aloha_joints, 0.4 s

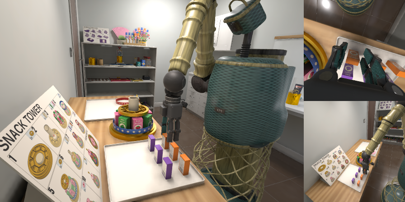R joints 158 -10 21 125 2 -31 39, 553 -11 65, 0 0 -100, 30 95 0, 49. Torso joints 465. Camera 1007 442 400, -58 -76 -29, -80 60 5
[2.751, -0.183, 0.368, 2.174, 0.041, -0.543, 0.674, 0.43, 0.465]

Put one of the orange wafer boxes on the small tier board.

[2.744, -0.186, 0.366, 2.177, 0.041, -0.530, 0.674, 0.43, 0.465]
